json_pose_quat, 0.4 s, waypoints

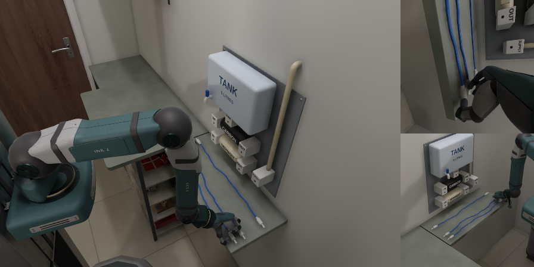R 560 -158 861, 27 -57 -78, 92 40 2, 16, tips 17 25 106, 17 69 108, 6 43 74. Camera 287 -561 1775, 26 71 -65, 94 -34 0
{"arm": {"position": [0.560, -0.158, 0.861], "rotation": [0.285, 0.520, 0.786, -0.173], "gripper": 0.016, "thumb": [0.017, 0.025, 0.106], "index": [0.017, 0.069, 0.108], "middle": [0.006, 0.043, 0.074]}}

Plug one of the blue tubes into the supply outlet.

{"arm": {"position": [0.560, -0.158, 0.853], "rotation": [0.286, 0.519, 0.787, -0.172], "gripper": 0.010, "thumb": [0.017, 0.030, 0.106], "index": [0.017, 0.065, 0.108], "middle": [0.006, 0.044, 0.075]}}
